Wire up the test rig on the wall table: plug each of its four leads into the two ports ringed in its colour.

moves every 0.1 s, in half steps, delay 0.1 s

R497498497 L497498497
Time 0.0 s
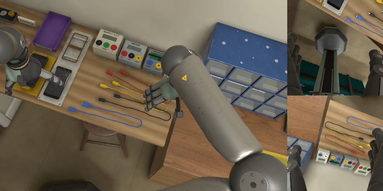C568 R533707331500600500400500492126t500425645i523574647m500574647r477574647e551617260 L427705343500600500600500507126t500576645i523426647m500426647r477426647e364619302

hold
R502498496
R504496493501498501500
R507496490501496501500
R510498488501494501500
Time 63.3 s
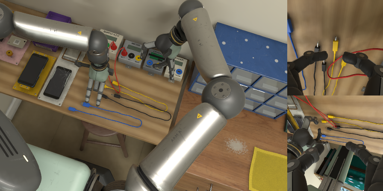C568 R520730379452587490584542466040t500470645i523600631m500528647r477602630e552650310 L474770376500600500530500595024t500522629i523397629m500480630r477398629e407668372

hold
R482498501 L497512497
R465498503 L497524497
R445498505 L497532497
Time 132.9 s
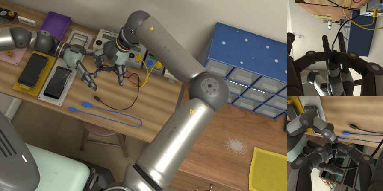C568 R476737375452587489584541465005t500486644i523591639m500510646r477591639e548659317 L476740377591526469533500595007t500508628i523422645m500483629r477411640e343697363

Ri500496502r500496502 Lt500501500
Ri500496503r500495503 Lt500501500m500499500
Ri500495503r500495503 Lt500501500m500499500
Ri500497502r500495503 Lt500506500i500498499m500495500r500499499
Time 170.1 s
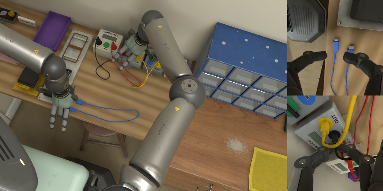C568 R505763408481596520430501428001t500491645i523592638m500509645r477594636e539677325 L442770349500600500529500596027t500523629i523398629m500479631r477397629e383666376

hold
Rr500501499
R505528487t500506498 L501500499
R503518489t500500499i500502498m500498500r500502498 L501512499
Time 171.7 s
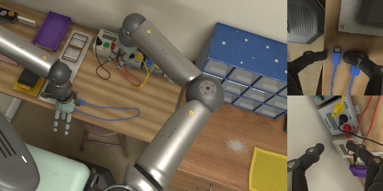C568 R502741404506589545441540429040t500470645i523603629m500528646r477602629e547665319 L443782349500600500529500596026t500523629i523398629m500479630r477397629e385675376

R473480459492446491500
R473490457485442495500
R473488457485440498500
R473488457485440498500 Lt500500501
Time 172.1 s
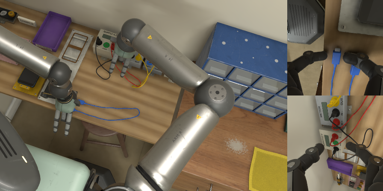C568 R496736395494591541477539411040t500470645i523603629m500528646r477602629e551660314 L443782349500600500529500596026t500523628i523398629m500479630r477397629e385675376

R470488457485440498500
R470488457486440497500
R472490458489440500500
R472490458494440505500
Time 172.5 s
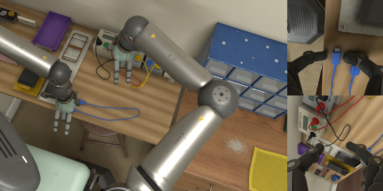C568 R490734386481595525520529406040t500470645i523603629m500528646r477602629e552658313 L443782349500600500529500596026t500523628i523398629m500479630r477397629e385675376

R473488457500440511500e513496485 Lm500499502
R473488457502440514500 Lt500500502
R473490457502440514500
R472492458502440514500
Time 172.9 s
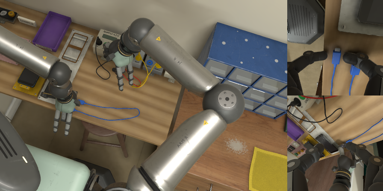C568 R483732376465593512557532424040t500470645i523603629m500528646r477602629e555657310 L443782349500600500529500596026t500522629i523398629m500479630r477397629e385675376

R470490459502440514500
R474490464502446511500
R478492468501454510500 Lt500501501
R482494475501466507500
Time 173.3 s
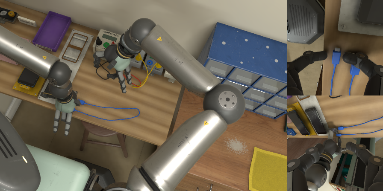C568 R478730368454589496580539454040t500470645i523603629m500528646r477602629e555657309 L443782349500600500529500596025t500522629i523398629m500479631r477397629e385675376

R488496484500478506500 Lm500499501
R493498490500488503500
hold
hold
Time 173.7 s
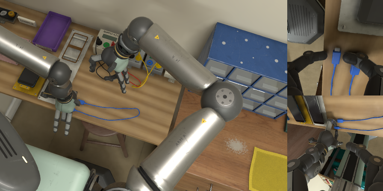C568 R475730364452587489584542466040t500470645i523603629m500528646r477602629e554656311 L443782349500600500529500596025t500522629i523398629m500479631r477397629e385675376

hold
Rt500501500m500498500 L499506499t500497500m500503500
Rt500506499i500497502m500491498r500498502 L499508499t500496500m500505500e501498501
Rt500502500i500500501m500498500r500501500 Lt500496500
Rm500501500 Lm500504501
Ri500502499 Lt500497501m500504501
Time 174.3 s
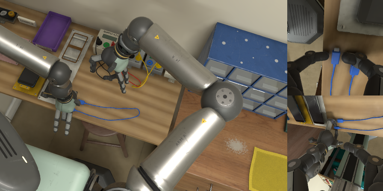C568 R475730365452587490584542466032t500473645i523601630m500523646r477602630e554656311 L443782349500600500529500596019t500520628i523398629m500483630r477397629e386674376

Rm500502501 L499502496m500504501
L497496497t500497501m500504501
L497488497t500497500m500505500
L497480497t500496500m500505500
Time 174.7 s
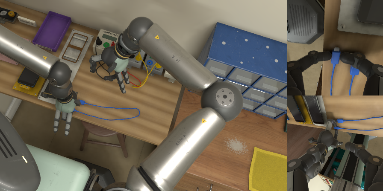C568 R475730365452587490584542466036t500472645i523603629m500527647r477602630e554656311 L443782349500600500529500596013t500517629i523398629m500487631r477397629e386674376

L500474497t500498498i500501501m500504497r500501501
L500460497t500494496i500503503m500511493r500503503
L503444500499500496500t500490493i500506505m500517488r500506505
L513434505492502480500t500489493i500506505m500518488r500507506
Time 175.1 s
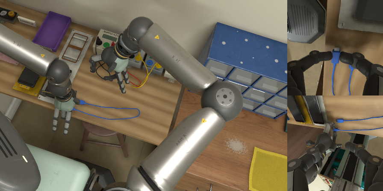C568 R475730365452587490584542466036t500472645i523603629m500527647r477602630e554656311 L443776349500600500529500596010t500516629i523398630m500489630r477398630e385670376

R499498499 L524434511487502463500t500488493i500506505m500519488r500507505
L529442514483500450500t500488494i500506505r500506505
L535450514481500444500i500507505r500507505e365526473
L536458513482500443500i500507504r500507504e378534466
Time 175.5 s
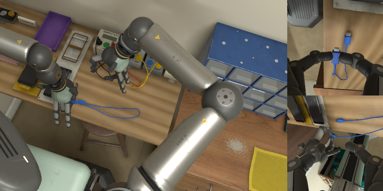C568 R476729365452587490584542466036t500472645i523603629m500527647r477602630e554656311 L449762351524597492530501595008t500515628i523405636m500489630r477407637e364667374

L539458515482500443500i500507504r500505503
L539458515482500443500i500507504r500504502
L541460514481502441500i500507504r500505503
L541460514481502441500i500507504
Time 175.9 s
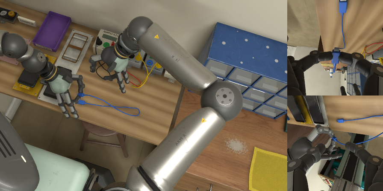C568 R475729365452587490584542466036t500472645i523603629m500527647r477602630e554656311 L457753354560577480531501595008t500515628i523414641m500489630r477413641e342675366

L541460514482500443500
L536466513483500450500
L531470510486500456500
L524478505490500466500
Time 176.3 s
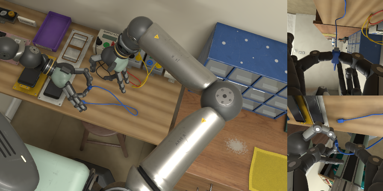C568 R475729365453587490584542466036t500472645i523603629m500527647r477602630e554656311 L466743357585544471532501595008t500515628i523420645m500489630r477418644e334686361

L515486502492500477500
L508492500
Le504498504
hold
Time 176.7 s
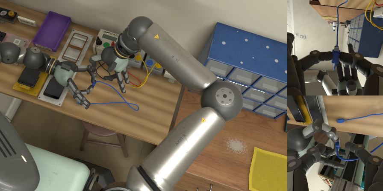C568 R475729365453587490584542466036t500472645i523603629m500527647r477602630e554656311 L470740359591526468533501594008t500515628i523421645m500489630r477418644e335691360

hold
L500500497501500499500
hold
hold
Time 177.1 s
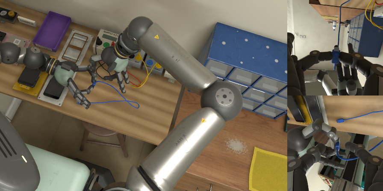C568 R475729365453587490584542466036t500472645i523603629m500527647r477602630e554656311 L470740359591526468533500595008t500515628i523421645m500489630r477418644e335691360

L500498497
hold
hold
hold
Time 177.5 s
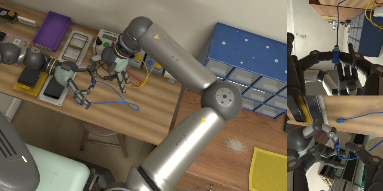C568 R475729365453587490584542466036t500472645i523603629m500527647r477602630e554656311 L470740359591526468533500595008t500515628i523421645m500489630r477418644e335691360

hold
hold
R496510490503498503500t500502500m500497500r500501499
R492522480505494506500t500505500m500494500
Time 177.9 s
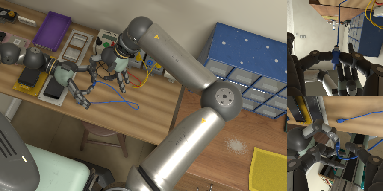C568 R475729365453587490584542466036t500472645i523603629m500527647r477602630e554656311 L470740359591526468533500595008t500515628i523421645m500489630r477418644e335691360

R488528476504494507500
R485524475t500505500m500494500
R487520480t500505500m500494500
R488512487t500505500m500494500
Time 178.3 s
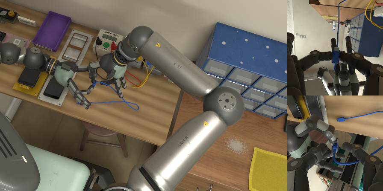C568 R473735361449586490584546469026t500477645i523603629m500521647r477601631e557661309 L470740359591526468533500595008t500515628i523421645m500489630r477418644e335691360

R492506491t500505500m500494500
R496504493t500505500m500494500
Rt500505500m500494500
R499500496t500505500m500494499
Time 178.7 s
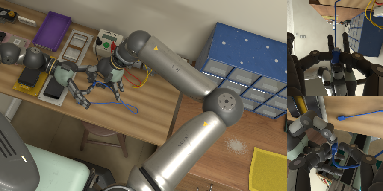C568 R471737359449586490584546470014t500482645i523603629m500514647r477601631e557662309 L470740359591526468533500595008t500515628i523421645m500489630r477418644e335691360

R499500496t500505500m500494499
Rt500501500m500498499
Rt500510496i500498502m500483493r500500499
Rt500520490i500495504m500469482r500497502
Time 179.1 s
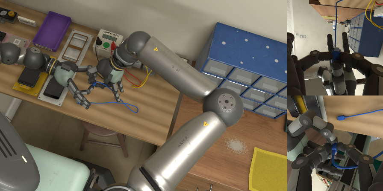C568 R471737359449586490583546469007t500486645i523603629m500510647r477601631e557662309 L470740359591526468533500594008t500515628i523421645m500489630r477418644e335691360

Rt500526485i500493506m500461473r500494505
Ri500494505m500463474r500494504
Ri500494505r500496503
Ri500494505r500497502
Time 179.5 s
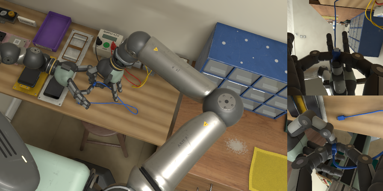C568 R471737358449586490584546470002t500487644i523597634m500508646r477593637e557662309 L470740359591526468533500594008t500515628i523421645m500489630r477418644e335691360

Ri500494504
hold
Ri500496502r500501499 Lt500494497m500512494
Ri500495503 Lt500499500m500502500
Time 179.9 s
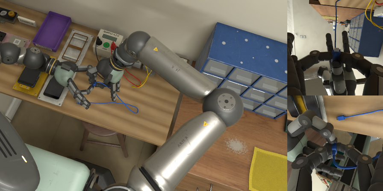C568 R471737358450586490584546470002t500488644i523590639m500508646r477587641e557662309 L470740359591526468533500594008t500515628i523421645m500489630r477418644e335691360

Ri500495503 Lt500501500m500499500
R500498497501500501500t500524487i500495503r500503498
Lt500501499
Lt500501500m500499500
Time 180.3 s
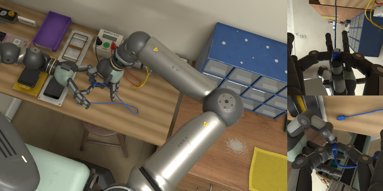C568 R471737358449586490583546470002t500488644i523584643m500508646r477585643e557662309 L470740359591526468533500594012t500516629i523421645m500487631r477418644e335691360

Lt500505500m500496500
Lt500509500i500489494m500491500r500490494
Lt500507500i500486492r500485490
Lt500503500i500486492m500495500r500485490
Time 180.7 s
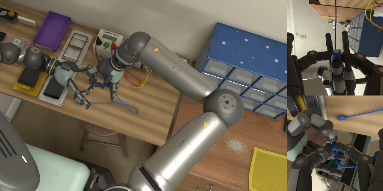C568 R471737358449586490583546470002t500488644i523583643m500508646r477585642e557663309 L470740359591526468533500595019t500520629i523419644m500483631r477416643e335691360

Li500489492m500499500r500490492
Li500490492r500493494
L492498500t500499501i500492493
L477498505r500497497
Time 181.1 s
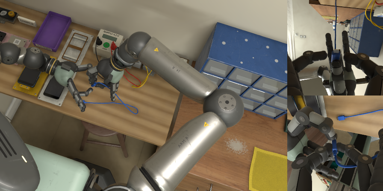C568 R471737358449585490583546470002t500488644i523583643m500508646r477586642e557663309 L470740359591526468533500595027t500524628i523404635m500479631r477401632e335691360

L469498510503502500500
L464496512507506502500i500497497r500499499
R504500502499504499500 L467492514518512505500
R517502509496510496500 L474488516531520507500i500497497
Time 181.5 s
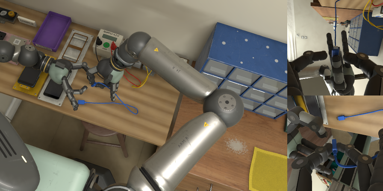C568 R471737358449586490583546470002t500488644i523583643m500508646r477586642e557663309 L464740361591527467534498594026t500523629i523400631m500479631r477398629e331689358

R535504522492520494500 L480484513541526508500i500496497
R554504537488534493500 L481482515546530511500
R568508549485544490500 L480480516549532512500i500498498e520440522
R579510555481552488500e494492505 L480480516551534510500e525434518
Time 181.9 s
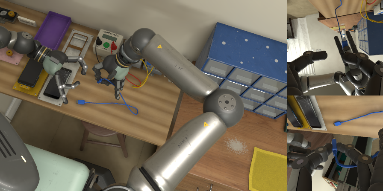C568 R477738364451587493579541455002t500488644i523583643m500508646r477586642e557662308 L458737364582542462551475582026t500523629i523398630m500479631r477398629e332680360

R584510561479556487500 L480480516548538510500e532440519
R586510562479558487500 L480482516543542511500
R584510561481558488500 L480482516539546510500
R586510562483558488500 L480480516539548510500
